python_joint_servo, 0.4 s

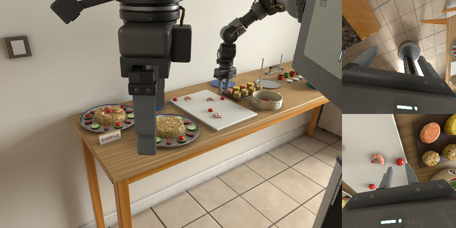R joints 69 91 -110 96 -49 -3 -28, 262 -646 65, 0 0 -100, -85 -52 0, 34. L joints 139 38 -135 98 -75 35 140, 514 369 441, 0 0 -100, 0 -100 0, 110. Torso joints 888. Camera 477 669 604, 4 -89 -46, -100 -5 1
right.servo_j([1.211, 1.590, -1.927, 1.670, -0.859, -0.055, -0.491])
right.gripper.move(0.034)
left.servo_j([2.430, 0.661, -2.349, 1.719, -1.306, 0.610, 2.448])
left.gripper.move(0.110)
torso.move(0.888)

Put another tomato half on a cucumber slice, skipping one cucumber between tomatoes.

right.servo_j([1.204, 1.588, -1.933, 1.658, -0.845, -0.053, -0.490])
